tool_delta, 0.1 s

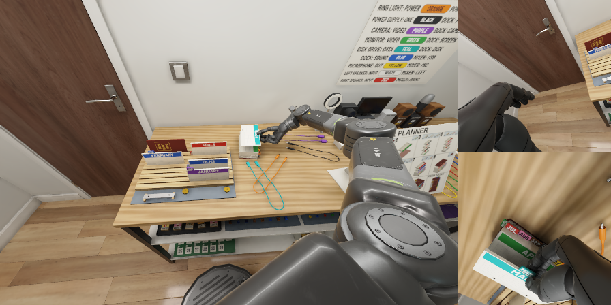R 161 490 615, -99 13 6, 12 99 -5, 0, tips 15 40 124, 24 54 125, 6 55 125, -10 43 56, -22 42 51. L -429 104 -19, 0 100 0, 50 0 -87, 96, tips 15 12 123, 21 -106 124, 4 -106 125, -13 -107 122, -28 -104 102. Base. Head -30 44. Camera 581, 1 71 70, 100 -1 0

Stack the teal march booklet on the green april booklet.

R499503503t501516494i498492497m499492496r500499500l501500501 L500500500 B500500500
